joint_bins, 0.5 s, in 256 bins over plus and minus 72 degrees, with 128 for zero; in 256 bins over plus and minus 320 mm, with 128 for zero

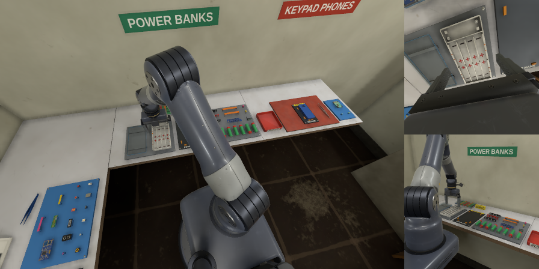R joints -22 52 76 0 52 28, 538 195 860, -1 0 -100, -11 -99 0, 110. Torso joints 512. Base. Camera 9 132 1525, 53 -17 -83, -31 -95 0

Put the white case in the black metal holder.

128 131 128 128 125 128 255 128 128 128 128
